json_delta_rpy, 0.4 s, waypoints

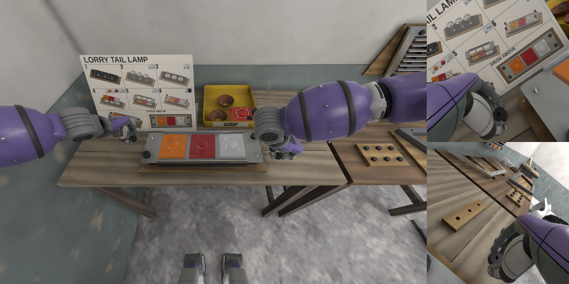R 389 -235 43, 0 0 -100, 13 -99 0, 19, tips 15 29 124, 24 63 125, 6 62 125, -10 42 57. L 466 316 42, 0 -1 -100, -100 0 0, 19, tips 15 -30 124, 24 -65 125, 6 -63 125, -10 -42 56. Base. Head 0 54. Camera 110 0 515, 58 0 -81, 0 -100 0

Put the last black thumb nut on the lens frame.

{"right": {"position": {"x": -0.5, "y": -0.2, "z": 35.3}, "rotation": {"roll": -0.1, "pitch": 0.1, "yaw": 0.0}, "grip": 0.04, "thumb": {"thumb_x": 2.0, "thumb_y": 21.1, "thumb_z": -7.1}, "index": {"index_x": -2.0, "index_y": -12.0, "index_z": -4.0}, "middle": {"middle_x": 0.1, "middle_y": -9.9, "middle_z": -3.9}, "ring": {"ring_x": 0.0, "ring_y": 0.5, "ring_z": -0.9}}, "left": {"position": {"x": -0.5, "y": -0.3, "z": 36.1}, "rotation": {"roll": 0.0, "pitch": 0.2, "yaw": 0.0}, "grip": 0.03, "thumb": {"thumb_x": 1.5, "thumb_y": -14.7, "thumb_z": -4.3}, "index": {"index_x": -2.3, "index_y": 9.4, "index_z": -2.1}, "middle": {"middle_x": 0.0, "middle_y": 6.0, "middle_z": -2.1}, "ring": {"ring_x": 0.0, "ring_y": -0.7, "ring_z": -0.5}}, "base": {"forward": 0.1, "left": -0.1, "turn_left": 0.0}, "head": {"pan": 0.0, "tilt": -0.2}}
